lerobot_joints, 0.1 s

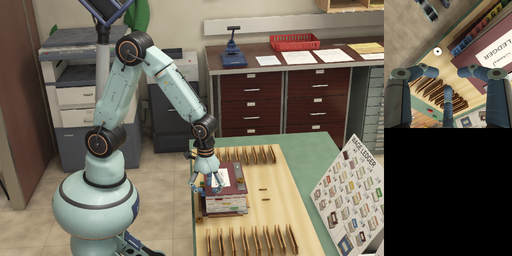R joints 22 9 125 6 36 -46, 332 -139 142, 1 0 -100, 94 33 1, 39, tips 0 -27 132, 24 14 133, -24 14 133. Torso joints 241. Base. Camera 296 -1515 1058, 0 90 -44, 100 -2 -5
{"j1.pos": 22.1, "j2.pos": 9.3, "j3.pos": 125.4, "j4.pos": 6.4, "j5.pos": 36.3, "j6.pos": -46.1, "grip.pos": 28, "thumb_x.pos": 0.0, "thumb_y.pos": -27.3, "thumb_z.pos": 132.4, "index_x.pos": 24.0, "index_y.pos": 14.1, "index_z.pos": 132.7, "middle_x.pos": -23.9, "middle_y.pos": 14.3, "middle_z.pos": 132.8, "t1.pos": 240.5, "forward.pos": 0.0, "left.pos": 0.0, "turn_left.pos": 0.0}

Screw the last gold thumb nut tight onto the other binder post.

{"j1.pos": 23.8, "j2.pos": 8.5, "j3.pos": 126.9, "j4.pos": 7.1, "j5.pos": 35.8, "j6.pos": -57.4, "grip.pos": 28, "thumb_x.pos": 0.0, "thumb_y.pos": -27.2, "thumb_z.pos": 132.4, "index_x.pos": 23.9, "index_y.pos": 14.0, "index_z.pos": 132.8, "middle_x.pos": -23.8, "middle_y.pos": 14.2, "middle_z.pos": 132.9, "t1.pos": 240.5, "forward.pos": 0.0, "left.pos": 0.0, "turn_left.pos": 0.0}
